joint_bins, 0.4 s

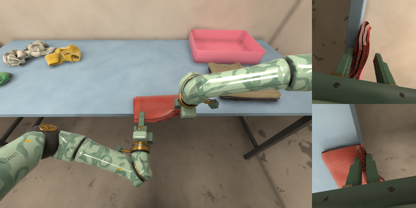R joints 105 29 -114 109 89 -79 20, 514 -115 35, 31 -2 -95, -95 -1 -31, 10. L joints 65 18 -116 105 8 -131 68, 492 58 19, 100 1 -1, 1 -2 100, 40. Torso joints 257. Base. Head 0 50. Camera 178 0 487, 64 0 -77, 0 -100 0

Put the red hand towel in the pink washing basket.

128 128 128 128 128 128 128 11 132 131 132 136 138 134 121 80 128 128 128 128 128 128
